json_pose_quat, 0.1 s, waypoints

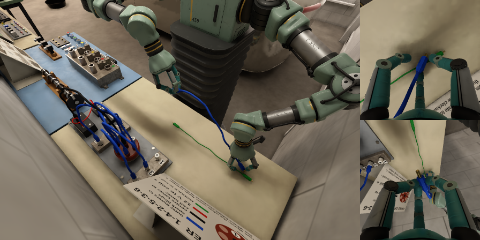R 402 102 1092, -6 50 -87, -69 60 39, 8, tips 0 -10 143, 16 11 147, -7 -1 141. L 361 443 850, 2 28 -96, -5 96 28, 43, tips 0 30 146, 25 -15 147, -26 -15 147. Base. Camera 749 421 1535, -46 -38 -80, -66 75 2
{"right": {"position": [0.402, 0.102, 1.092], "rotation": [0.070, -0.369, 0.893, 0.249], "gripper": 0.008, "thumb": [0.000, -0.010, 0.143], "index": [0.016, 0.011, 0.147], "middle": [-0.007, -0.001, 0.141]}, "left": {"position": [0.361, 0.443, 0.850], "rotation": [0.011, -0.026, 0.990, 0.141], "gripper": 0.043, "thumb": [0.000, 0.030, 0.146], "index": [0.025, -0.015, 0.147], "middle": [-0.026, -0.015, 0.147]}, "base": [0.000, 0.000, 0.000]}

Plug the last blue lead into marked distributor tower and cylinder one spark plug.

{"right": {"position": [0.401, 0.103, 1.092], "rotation": [0.070, -0.369, 0.892, 0.250], "gripper": 0.000, "thumb": [0.000, 0.004, 0.134], "index": [-0.012, -0.007, 0.127], "middle": [0.011, -0.006, 0.129]}, "left": {"position": [0.360, 0.442, 0.850], "gripper": 0.034, "thumb": [0.000, 0.026, 0.146], "index": [0.021, -0.012, 0.147], "middle": [-0.022, -0.013, 0.147]}}
